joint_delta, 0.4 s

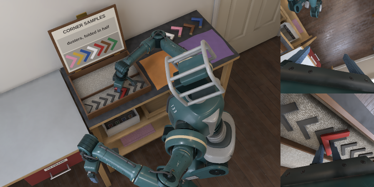R joints 79 47 -78 110 74 -93 68, 467 -192 28, 19 -3 -98, 12 99 -1, 24. L joints -11 129 30 89 129 -103 18, 386 388 306, 0 0 -100, 0 100 0, 110. Torso joints 264. Base. Camera 39 806 1521, 17 -54 -83, -98 -19 -8

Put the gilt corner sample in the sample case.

R542523538505556449478508 L500501500500500500500500 B500500500
